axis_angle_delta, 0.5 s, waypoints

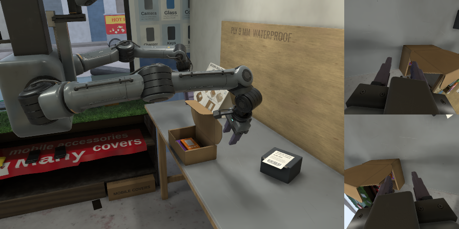R 670 -223 168, -1 49 -87, 1 -87 -49, 48. L 663 221 168, 0 -50 -87, 2 -87 50, 48. Base. Camera 211 -1048 637, 25 89 -37, 96 -28 -3

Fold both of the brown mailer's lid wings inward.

right position: 0.0 2.1 0.1; rotation: 0.21 -0.69 0.69 2.2
left position: -0.9 -2.1 0.2; rotation: -0.12 -0.91 0.41 2.1
base: 0.0 0.0 0.0
